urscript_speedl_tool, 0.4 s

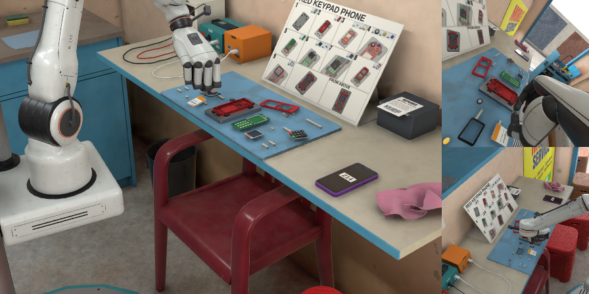R -60 733 1618, -1 100 -1, 55 0 -83, 0, tips 24 52 154, 26 80 156, 9 61 102, -14 58 90, -30 56 81. Base. Camera 791, -1 49 87, 100 2 0

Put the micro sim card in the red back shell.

speedl(in_tool([0.003, 0.028, 0.001, -0.02, -0.01, 0.68]), a=5)
rq_move(254)
set_thumb([0.000, 0.000, 0.000])
set_index([0.000, 0.000, 0.000])
set_middle([0.000, 0.000, 0.000])
set_ring([0.000, 0.000, 0.000])
set_little([0.000, 0.000, 0.000])
set_base([0.000, 0.000, 0.000])
